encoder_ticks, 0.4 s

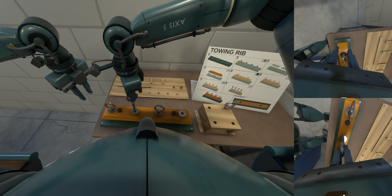R joints 115 5 -103 103 -67 75 -21, 340 58 1042, 0 0 -100, 92 40 0, 9. L joints 102 64 -92 126 -81 94 129, 359 246 1038, 0 0 -100, 92 -38 0, 27. Torso joints 415. Base. Head 0 52. Camera 104 0 1336, 62 0 -79, 0 -100 0
3359,2101,880,3217,1286,2905,1805,9,3210,2780,998,3478,1131,3116,3515,27,415,0,0,2048,2049,2639

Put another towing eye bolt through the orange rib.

3348,2098,869,3220,1272,2894,1809,0,3210,2780,998,3478,1131,3116,3515,27,416,0,0,2048,2050,2639
